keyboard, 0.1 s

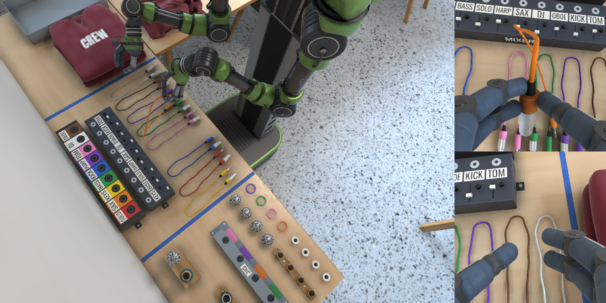R -335 1079 764, -46 81 -38, -63 0 77, 22, tips 0 -20 145, 12 19 147, -12 19 146. L -138 1015 603, -44 83 -35, -63 0 77, 9, tips 0 14 144, 12 -10 147, -12 -14 145. Base. Camera 2020, 9 93 35, 100 -9 0

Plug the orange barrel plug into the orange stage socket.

L> a1 f10 s13 i1 l1 x9
